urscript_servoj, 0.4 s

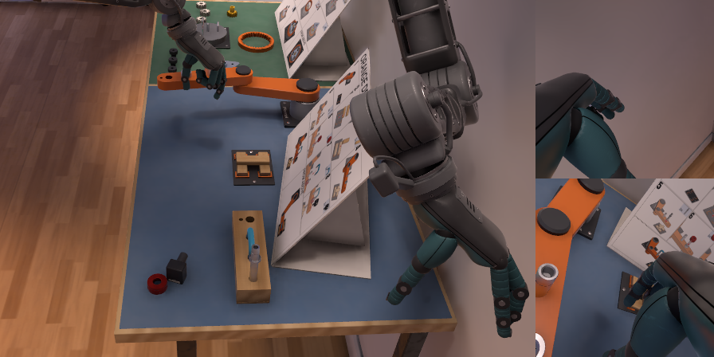R joints -40 38 -92 111 -65 -56 38, -205 -23 891, 5 -15 -99, 31 94 -12, 37, tips 15 11 124, 15 83 126, 7 44 74, -10 40 66. L joints 30 19 -28 105 -9 -109 91, 586 240 1116, 26 -9 -96, -37 -93 -1, 96, tips 15 12 123, 21 -106 124, 4 -106 125, -13 -107 122. Torso joints 530. Camera 957 -28 1628, -75 11 -65, 9 99 7
servoj([-0.6973, 0.6628, -1.6061, 1.9293, -1.1378, -0.9753, 0.6615]) # right
rq_move(155) # right
set_thumb([0.015, 0.011, 0.124]) # right
set_index([0.015, 0.083, 0.126]) # right
set_middle([0.007, 0.044, 0.074]) # right
set_ring([-0.010, 0.040, 0.066]) # right
servoj([0.5151, 0.3366, -0.4931, 1.8265, -0.1574, -1.9028, 1.5961]) # left
rq_move(0) # left
set_thumb([0.015, 0.012, 0.123]) # left
set_index([0.021, -0.106, 0.124]) # left
set_middle([0.004, -0.106, 0.125]) # left
set_ring([-0.013, -0.107, 0.122]) # left
set_torso([0.530])

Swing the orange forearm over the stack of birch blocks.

servoj([-0.8041, 0.6177, -1.6126, 1.8156, -1.4019, -1.1843, 1.0329]) # right
rq_move(156) # right
set_thumb([0.015, 0.010, 0.124]) # right
set_index([0.016, 0.083, 0.125]) # right
servoj([0.5153, 0.3365, -0.4942, 1.8264, -0.1586, -1.9032, 1.5965]) # left
